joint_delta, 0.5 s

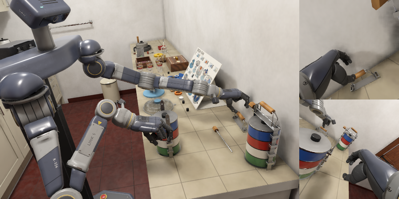R joints 42 43 -85 129 4 -87 51, 442 -59 970, 33 7 -94, 92 20 34, 37, tips 15 21 125, 24 73 126, 7 73 126, -10 40 66, -21 40 59. L joints 32 61 -68 53 4 -38 57, 770 302 901, 45 13 -88, -85 -23 -47, 40, tips 15 -19 124, 24 -74 125, 7 -74 125, -10 -40 66, -21 -39 60. Torso joints 564. Base. Camera 599 -676 1471, -25 85 -46, 97 22 -12

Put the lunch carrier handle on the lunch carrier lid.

R500500500500500500500501t500499500r500500500l500500500 L473465516447423532561484t500493500i500510500m500509500r500500499l500500499 B500500500
